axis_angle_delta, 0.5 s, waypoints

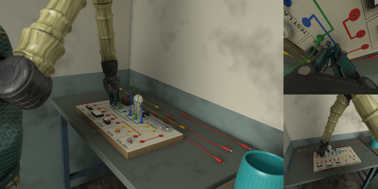R 727 -194 71, 31 2 -95, -7 100 0, 11. Base. Camera -461 -766 566, 89 31 -33, 34 -94 5

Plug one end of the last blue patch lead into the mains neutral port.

position: 0.0 0.0 -0.9; rotation: -0.36 0.93 0.01 0.7; gripper: 0.0
base: 0.0 0.0 0.0
